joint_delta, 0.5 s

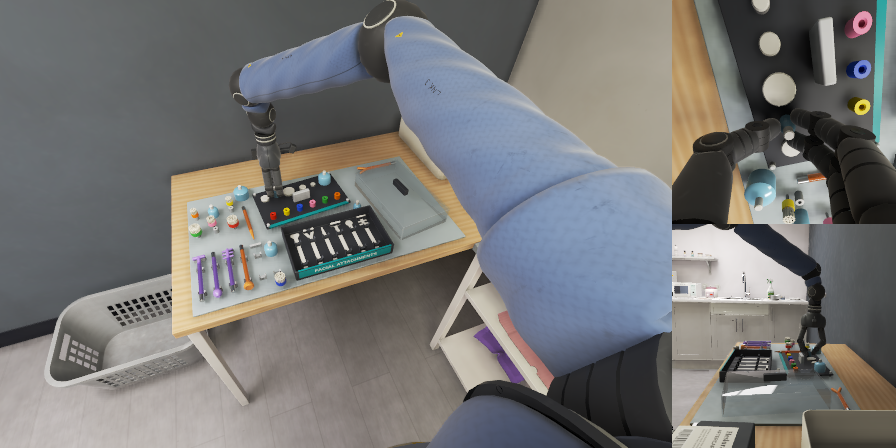R joints 96 14 -126 58 -64 24 -30, 972 -159 51, -5 0 -100, -98 21 5, 8, tips 0 -15 176, 15 17 178, -15 14 178. Torso joints 700. Camera 133 -35 756, 63 -26 -73, -38 -93 0

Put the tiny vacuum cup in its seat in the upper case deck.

R500500500500500500500507t500497500i500504500m500504500
